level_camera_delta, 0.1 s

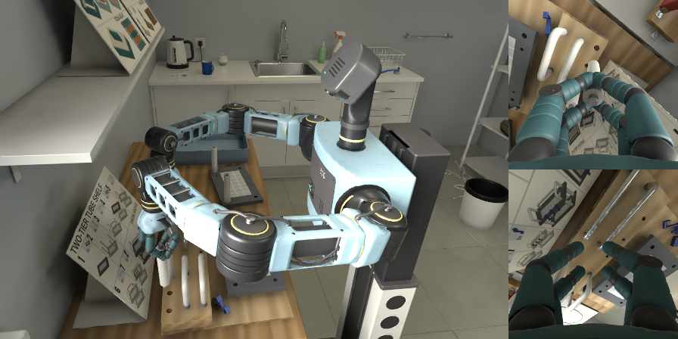R -244 648 911, 0 100 0, 67 -1 74, 22, tips 19 -19 131, 19 19 131, -19 19 131, -19 -19 131. L -215 621 685, -1 100 0, -78 0 -63, 0, tips 19 4 130, 19 -5 131, -19 -5 130, -19 5 130. Base. Camera 859, 1 49 87, 100 -2 0

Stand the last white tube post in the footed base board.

R505492456500430500501t500500500i500500500m500500500r500500500 L505442440500500499501t500473481i500541464m500538467r500461467 B500500500
